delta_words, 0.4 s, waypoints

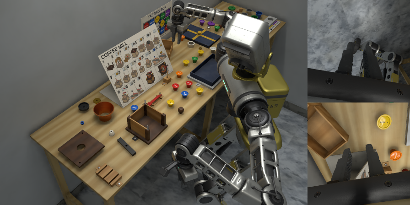R 132 988 1527, 0 100 0, 79 0 -61, 26. L 102 958 577, 0 100 0, -35 -1 94, 18. Base. Camera 1140, 0 70 71, 100 0 0

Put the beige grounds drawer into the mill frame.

R left 17 down 11 away 61 cw 33 L right 0 B500500500
